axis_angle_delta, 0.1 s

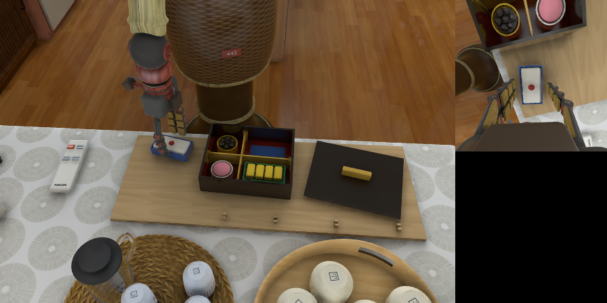R 480 -220 61, -1 0 -100, 86 -50 -1, 71. Camera 1172 -175 792, -64 9 -76, 19 98 -4

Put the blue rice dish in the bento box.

position: 0.0 0.0 -0.2; rotation: -0.98 -0.19 0.04 0.5; gripper: 5.1
